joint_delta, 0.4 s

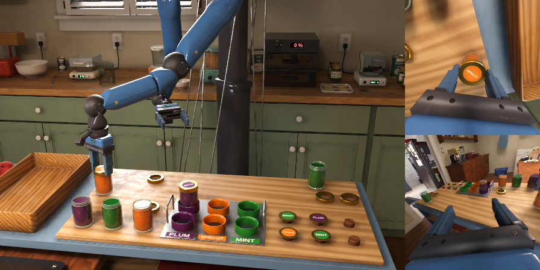R joints -40 -23 100 91 -29 83, 306 116 183, 34 92 -18, 94 -35 0, 86. L joints -8 40 40 0 -80 -161, 641 137 104, 0 0 -100, 19 -98 0, 59. Torso joints 832. Base. Camera 1239 1387 731, -60 -71 -36, -76 65 -2

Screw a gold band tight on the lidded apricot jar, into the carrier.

R501501499498499502500 L501501491500508425490 B500500500
